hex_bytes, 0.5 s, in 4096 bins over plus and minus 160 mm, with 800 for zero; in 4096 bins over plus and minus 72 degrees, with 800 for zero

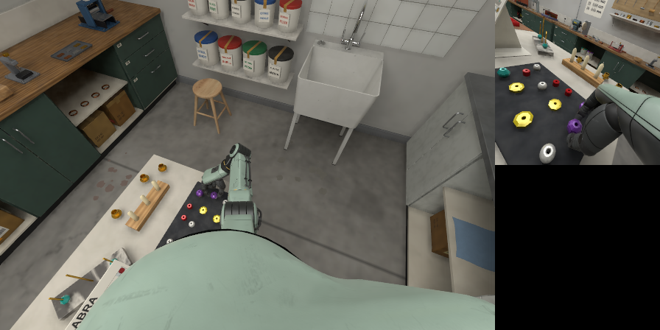R -156 923 465, -2 97 -25, -100 0 6, 14, tips 20 33 149, 21 80 150, 8 53 81, -13 50 72. Base. Camera 953, 0 83 56, 100 0 0

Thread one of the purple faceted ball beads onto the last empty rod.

9F19D46BB827803771FF8800800800800800800800800800800800800800800800
